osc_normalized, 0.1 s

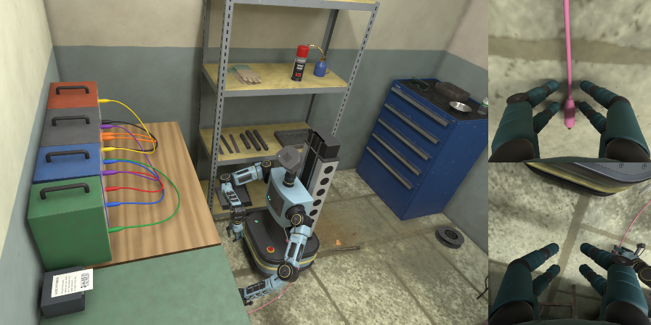R 367 49 352, 0 -1 -100, -30 96 -1, 29, tips 19 -23 131, 19 23 131, -19 23 131, -19 -23 131. L 426 366 16, 0 0 -100, -4 100 0, 29, tips 19 23 132, 19 -23 131, -19 -22 131, -19 22 131. Base. Camera 967 1267 1916, -35 -72 -60, -93 34 13

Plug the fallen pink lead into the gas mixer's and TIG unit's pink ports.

[0.000, 0.000, 0.000, 0.000, 0.000, 0.000, 0.48, 0.000, 0.000, 0.000, 0.000, 0.000, 0.000, 0.000, 0.000, 0.000, 0.000, 0.000, 0.000, 0.000, 0.000, 0.000, 0.000, 0.000, 0.000, 0.47, 0.000, 0.000, 0.000, 0.000, 0.000, 0.000, 0.000, 0.000, 0.000, 0.000, 0.000, 0.000, 0.000, 0.000, 0.000]
